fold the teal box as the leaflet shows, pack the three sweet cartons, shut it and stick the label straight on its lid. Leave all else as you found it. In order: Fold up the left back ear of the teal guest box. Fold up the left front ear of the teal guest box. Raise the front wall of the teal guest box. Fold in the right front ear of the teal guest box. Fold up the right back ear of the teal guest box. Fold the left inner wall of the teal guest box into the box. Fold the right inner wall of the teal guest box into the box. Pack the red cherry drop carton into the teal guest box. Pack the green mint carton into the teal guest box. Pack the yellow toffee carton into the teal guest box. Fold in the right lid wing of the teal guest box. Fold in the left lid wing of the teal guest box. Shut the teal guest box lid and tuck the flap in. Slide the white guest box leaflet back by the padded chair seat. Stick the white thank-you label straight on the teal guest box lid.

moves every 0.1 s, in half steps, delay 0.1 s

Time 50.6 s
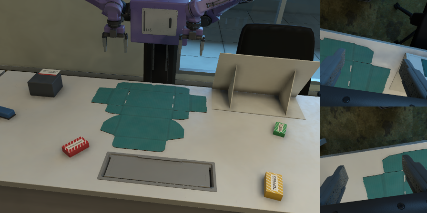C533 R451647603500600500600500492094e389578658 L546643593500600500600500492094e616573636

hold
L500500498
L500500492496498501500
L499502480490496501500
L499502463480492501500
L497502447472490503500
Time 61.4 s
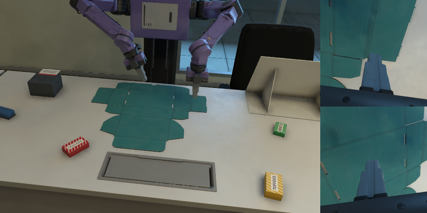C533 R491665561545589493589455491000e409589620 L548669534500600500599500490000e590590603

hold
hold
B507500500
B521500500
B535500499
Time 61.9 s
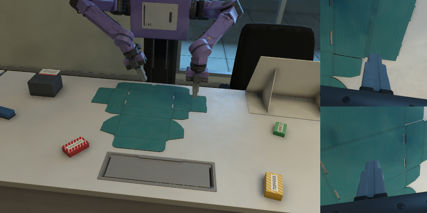C533 R491665560545589493589455492000e409589619 L548668533500600499599500490000e590590602

B541500499
B535500499
L499498502 B520500500
hold
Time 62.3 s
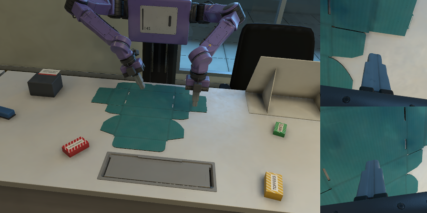C533 R490666543545589494589455491000e408589605 L547670516500600500599500490000e589590587

hold
hold
hold
hold
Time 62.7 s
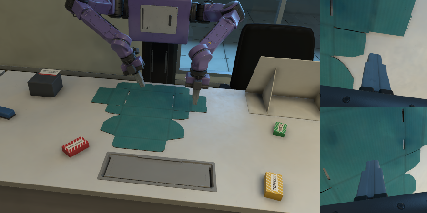C533 R490665545545589493589455492000e408589603 L547668518500600499599500490000e589590586

hold
hold
hold
hold
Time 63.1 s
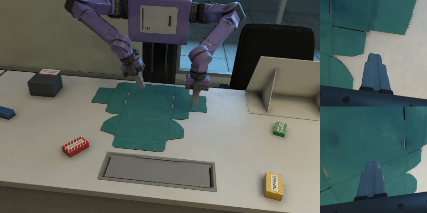C533 R490665545545589493589455491000e408589603 L547669517500600500599500490000e589590586

hold
R500524498 L500518498
R500546498 L498536499
R500566498 L498550499
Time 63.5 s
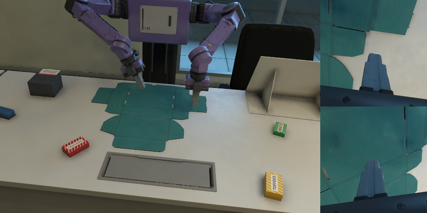C533 R490667544545589493589455491000e408590603 L547670517500600500599500490000e589590586

R501568496 L497554497
R501566498 L497554497
R501560498e509536487 L498550499
R500548498 L498534499
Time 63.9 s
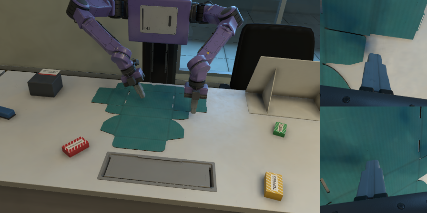C533 R490679544545589493589455491000e410595601 L546680517500600500599500490000e587594584

R500536500
R500526500
R498528500
hold
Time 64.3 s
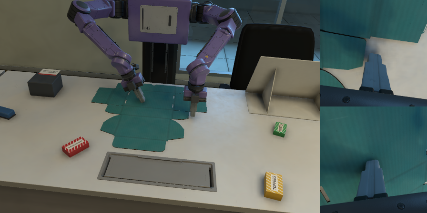C533 R490684543545589492589454492000e410599600 L546683517500600499599500490000e586597583

hold
R498526500
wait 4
L499504494
L499506494
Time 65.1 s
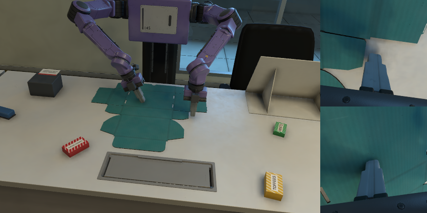C533 R490684543546589492588454492000e410599600 L546683517500600499599500490000e586597583

L499506494
hold
hold
L501514496
L501524496
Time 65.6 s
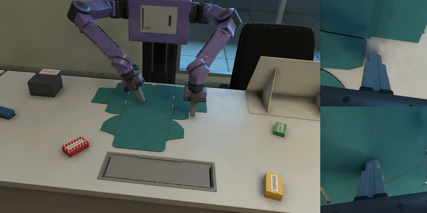C533 R490684543546589492588454492000e410599600 L546683517500600499599500490000e585597583

L495524495
L489514497
L483510496502500501500
L477508498
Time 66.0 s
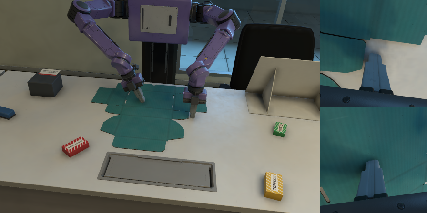C533 R490684543546589492588454492000e410599599 L546685517501600499599499490000e584598583

L479494497e496500499
L481478499e502492501
L479458499
L471448499
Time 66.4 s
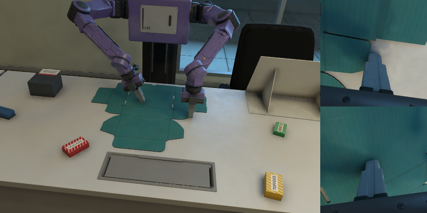C533 R490684543545589492588454492000e410599600 L543683517501600500599499490000e584597583

L455444501
L441450503
L425468505501500506500
L411490506501500512500
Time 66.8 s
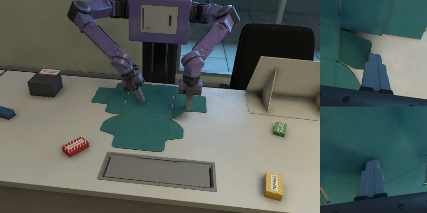C533 R490684543545589492589454492000e410599599 L538672517501600500600499490000e580592583

L403510506502502516500e467514492
L410512502502500516500e469520493
L417524505502500514500
L424540503501500510500
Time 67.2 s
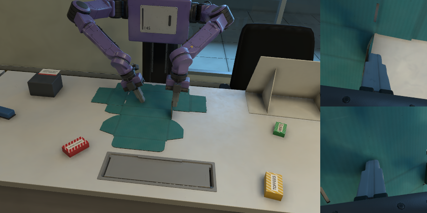C533 R490684543546589492588454491000e410599600 L522673519493600501599507490000e573595582

L436558502500500508500
L452568500
L473552499501500504500
L490526501
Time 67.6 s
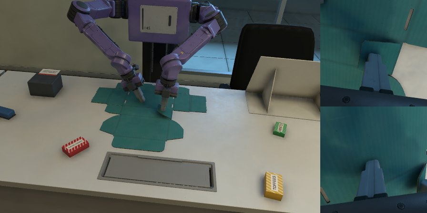C533 R490684543546589492588454491000e410599600 L512680520489599501599511490000e568600581

L506490517
L516472539e551456508
L530460562499500496500e570436515
L541464578500500494500e571434521
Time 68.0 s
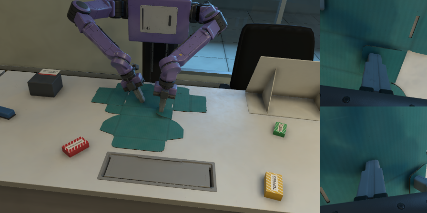C533 R490684543546589492588454491000e410599600 L511681523488599501599512490000e571598581

L552480590501500489500e571434529
L563492593501500489500e572442533
L571504593502500491500e575452537
L579508591502500493500e576460540
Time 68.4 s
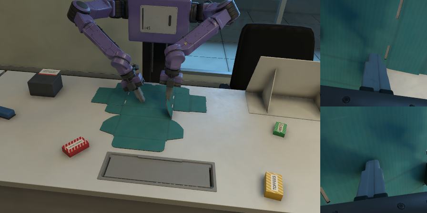C533 R490684543546589492588454492000e410599600 L520676538493600500599507490000e583586585

L581512591502500493500e575468543
L583514590502500493500e573472545
L582514588502500493500e572478548
L584516586502500493500e571484552
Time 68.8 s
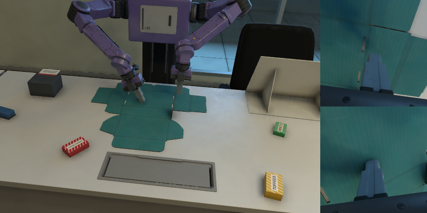C533 R490684543546589492588454492000e410599600 L535677557497600500599503490000e600579595

L585524573500500494500e571498550
L581532560e566510547
L558528535
hold
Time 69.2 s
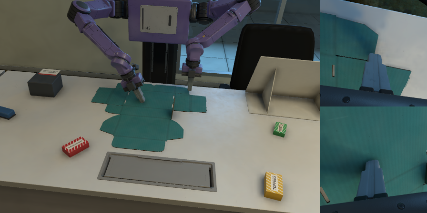C533 R490684543546589492588454492000e410599600 L550681570499600499599501490000e612579603

hold
hold
L500518498
L498530499502500500500
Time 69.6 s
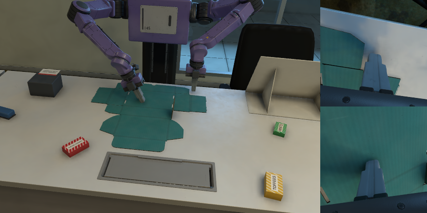C533 R490684543546589492588454492000e410599600 L552682571500600499599500490000e613580603

L492530500
L485516500
L481510499
L477508500
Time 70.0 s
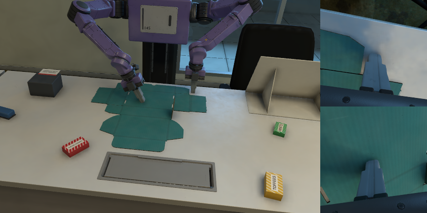C533 R490684543545589492588454492000e410599600 L551685572500600500599500490000e611580602

L477496500
L483480496e499492502
L483462496e502484510
L474448496e501478512
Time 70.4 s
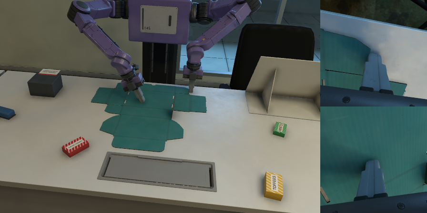C533 R490684543545589492589454492000e410599600 L549684572501600500599499489000e609579601

L462446497e487474507
L448450499e480474501
L438464499500506506500
L430478499500514508500
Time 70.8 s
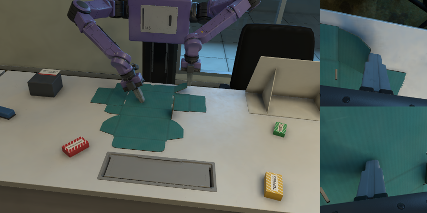C533 R489684543545589492589455492000e410599600 L545675573502600500599499489000e607574602

L425498498499526513500
R499504494500500500510 L517506494501496498500e510502506
R497504495500500500505
R495508495
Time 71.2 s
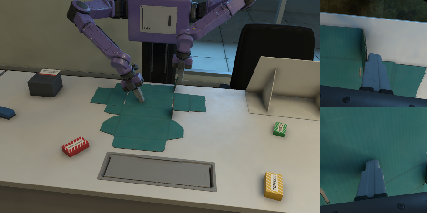C533 R490683543546589492588454492006e410599600 L535672573498600500598502481000e603573600

hold
L500500498
R500510498 L500500498
R500516498
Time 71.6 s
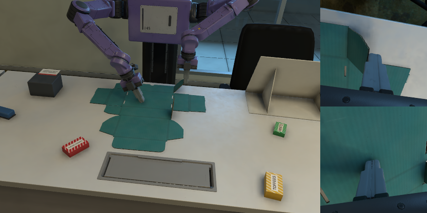C533 R489683543546589492588454492000e410599600 L541672573501600500599499488000e606573602

R500520498 L496500499500498500500
R500524498 L484498500500496500500
R500524498 L471498501500498502500
R500524498 L459500502500506506500
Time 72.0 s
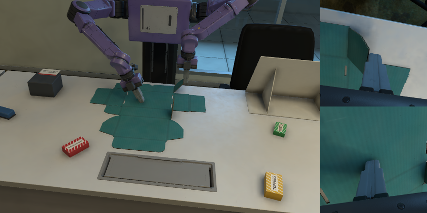C533 R489684543546589492588454492000e410599600 L541671573501600500599499489000e605573602

L449502501500516508500
L440504501501526512500e484516479
L436506502501534512500e483522475
L435510502499538513500e480526472
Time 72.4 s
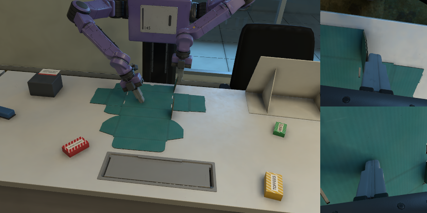C533 R489684543546589492588454492000e410599600 L532671574497600500598503482000e601573599

L436518502499540511500e472524470
L438530501498540509500e467528467
L442544500498540507500e462536464
L452558500495540505500e462544464
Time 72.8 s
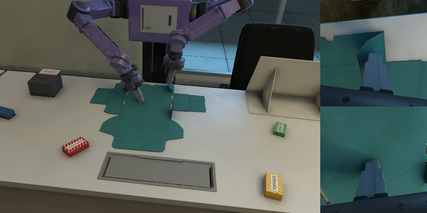C533 R489684543546589492588454492000e410599600 L521674575491600501591509459000e596577594

L465560499497534505500
L481542499499522502500
L497514503498514500500
L509486518497520497500
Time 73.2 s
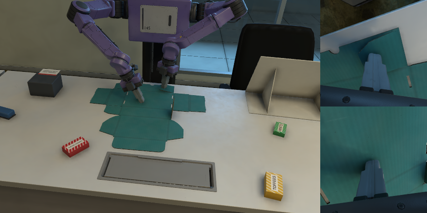C533 R489684543546589492588454492000e410599600 L514683576489599501580510441000e591584588

L516474539497532495500
L519468551498540492500
L521476557498542490500e514480513
L520484555498542490500e509486510
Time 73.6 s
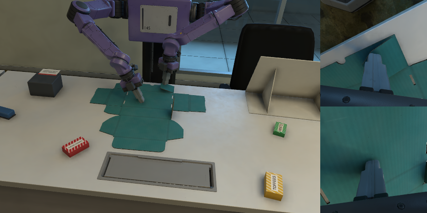C533 R489684543546588492588454492000e410599600 L517678583492600500567506426000e593580591

L526492545498542490500e513492509
L535496522498544492500e524498513
L542498502500544492500e532506512
L547500488500544494500
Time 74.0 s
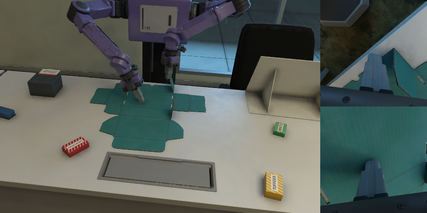C533 R489684543546588492588453492000e410599600 L521676590497600499548501413000e595579592

L542502485500538494500
L528502489
hold
hold
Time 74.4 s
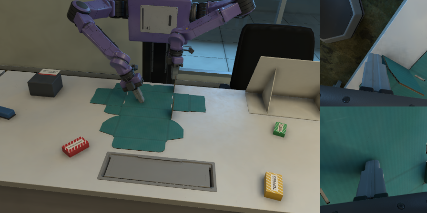C533 R489684543546589492588454492000e410599600 L528676589500600499526499404000e602580595

hold
L499496480500506500500
L497488466500512500500
L497476457500522500500
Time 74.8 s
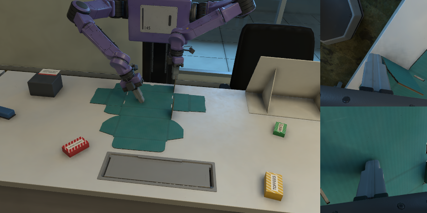C533 R489684543546588492588454492000e410599600 L529676588500600499526499403000e601580595

L498468459502530500500
L499466457502536500500e514506505
L498468453500536500500
L499474447500532500500
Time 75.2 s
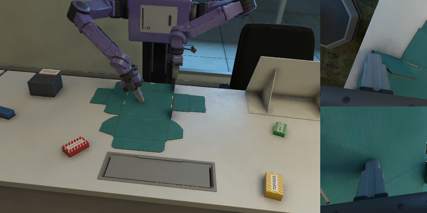C533 R489684543546588491588454492000e410599600 L528670582500600500510500400000e603580596

L498478443498524500500
L496484437498516500500
L498492443
L500496484
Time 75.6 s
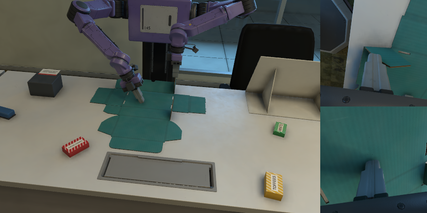C533 R489684542546588491588453492000e410599600 L528665572500600500493500400000e602581595

L504502532500496500500e511496510
L505512567500486500500e514492513
L501522576500476500500e506492509
L481524563500474500500e480488495
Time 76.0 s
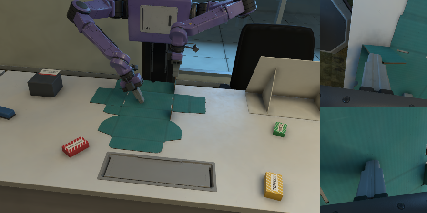C533 R489684542546588491588453492000e410599600 L528665576500600500495500400000e604580596

L456520540500482500525e456488480
L442514508502494500500e441494470
L441512486502506500540e440504468
L443512471502514500531e447512468
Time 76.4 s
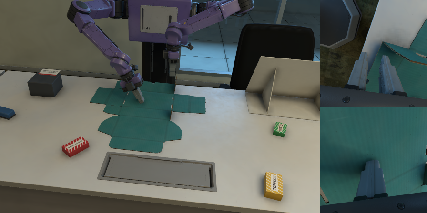C533 R489684542546588491588453492000e410599600 L523668585500600499506499400025e598578594

L448514466500516500539
L449514461500518502500
L453514462500518502500
L468510473
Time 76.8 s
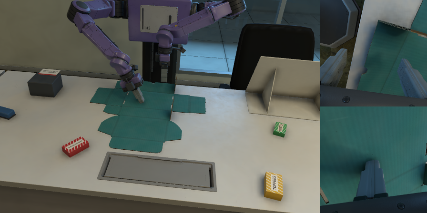C533 R489684542546588491588453492000e410599600 L513670580501600500498500400088e588580589

hold
hold
hold
hold
